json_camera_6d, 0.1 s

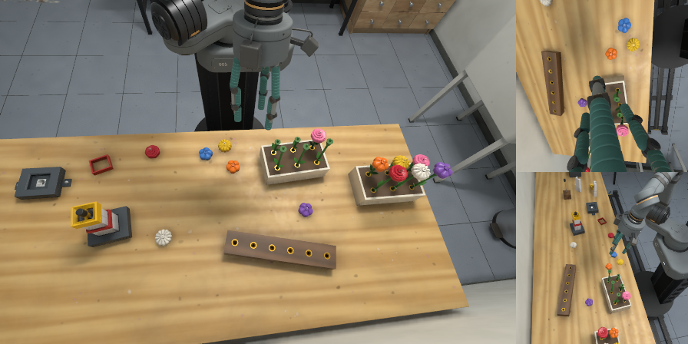R -5 -130 570, -7 63 78, -67 -60 43, 66. Base. Camera 730, 9 -41 -91
{"arm": {"position": [-0.005, -0.130, 0.570], "rotation": [-0.740, 0.491, -0.460, -0.669, -0.605, 0.432], "gripper": 0.066}, "base": [0.000, 0.000, 0.000]}

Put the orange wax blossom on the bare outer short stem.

{"arm": {"position": [-0.029, -0.113, 0.592], "rotation": [-0.500, 0.601, -0.623, -0.852, -0.470, 0.231], "gripper": 0.066}, "base": [0.000, 0.000, 0.000]}
